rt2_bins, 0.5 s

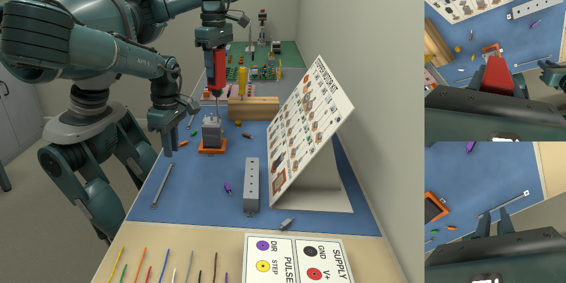R 326 -123 111, -1 -1 -100, 0 -100 1, 22. L 372 82 262, 0 -1 -100, -25 -97 1, 42. Base. Camera 713 -721 516, -36 80 -48, 92 39 -5

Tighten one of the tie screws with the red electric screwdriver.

0 128 128 128 128 128 128 204 128 128 128 128 128 128 180 128 128 128
